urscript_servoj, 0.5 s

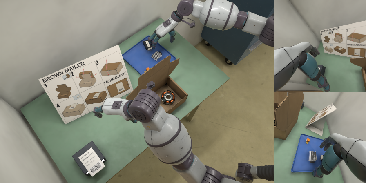R joints 58 62 -36 67 94 -62 -45, 746 -609 112, 1 1 -100, 83 56 1, 95, tips 22 0 153, 30 115 154, 5 116 154. L joints 68 -9 -17 88 -5 -104 18, 831 -35 321, 0 0 -100, -100 0 0, 119, tips 21 13 152, 30 -130 154, 6 -130 154. Torso joints 520. Base. Camera 659 280 1245, 12 -43 -90, -97 -25 -1
servoj([1.0189, 1.0800, -0.6234, 1.1760, 1.6332, -1.0800, -0.7933]) # right
rq_move(52) # right
set_thumb([0.022, 0.000, 0.153]) # right
set_index([0.030, 0.115, 0.154]) # right
set_middle([0.005, 0.116, 0.154]) # right
servoj([1.1801, -0.1616, -0.3025, 1.5381, -0.0824, -1.8097, 0.3128]) # left
rq_move(0) # left
set_thumb([0.021, 0.013, 0.152]) # left
set_index([0.030, -0.130, 0.154]) # left
set_middle([0.006, -0.130, 0.154]) # left
set_torso([0.520])
set_base([0.000, 0.000, 0.0000])

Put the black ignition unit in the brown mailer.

servoj([1.3048, 0.8268, -0.6591, 0.6540, 1.5341, -1.1914, -1.0899]) # right
set_thumb([0.022, 0.001, 0.153]) # right
servoj([1.1793, -0.1622, -0.3026, 1.5413, -0.0823, -1.8124, 0.3133]) # left
set_base([0.000, 0.000, -0.0001])
